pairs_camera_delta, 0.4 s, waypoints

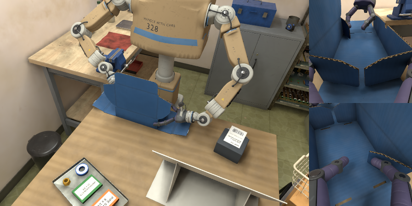R -138 6 1215, 55 84 -2, -71 46 -53, 42, tips 0 -30 146, 0 28 146. L 32 53 1184, -91 -10 41, 38 -62 68, 126, tips 0 88 137, 0 -86 138. Base. Camera 887, 4 -73 -68

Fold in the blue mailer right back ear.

R: position x=-3 y=-1 z=+1 rotation rx=-0.1 ry=-0.8 rz=-1.0 grip=+2 thumb thumb_x=+0 thumb_y=-1 thumb_z=+0 index index_x=+0 index_y=+2 index_z=+0 | L: position x=+0 y=+3 z=+2 rotation rx=-0.3 ry=-0.2 rz=-0.1 thumb thumb_x=+0 thumb_y=-10 thumb_z=+5 index index_x=+0 index_y=+12 index_z=+5
